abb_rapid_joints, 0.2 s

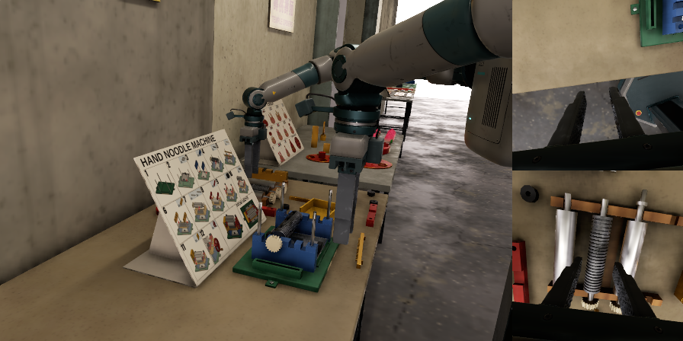R joints 90 44 -114 72 -82 67 -139, 695 -413 83, 0 0 -100, -26 -97 0, 51. L joints 116 63 -125 130 -88 74 -132, 454 339 210, 0 0 -100, -25 -97 0, 38. Torso joints 769. Base. Camera 539 984 483, 10 -96 -27, -99 -11 5
T_ROB_R: MoveAbsJ [90.1,44.5,-114.5,71.8,-81.9,66.9,-139.5], vmax, fine, tool0;
T_ROB_R: g_MoveTo 50.5;
T_ROB_L: MoveAbsJ [116.1,63.5,-125.0,129.6,-88.2,74.0,-132.0], vmax, fine, tool0;
T_ROB_L: g_MoveTo 37.8;
Set_torso [768.7];
Set_base [0.0,0.0,0.0];

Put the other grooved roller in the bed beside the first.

T_ROB_R: MoveAbsJ [85.6,42.7,-114.2,68.3,-82.7,63.6,-140.6], vmax, fine, tool0;
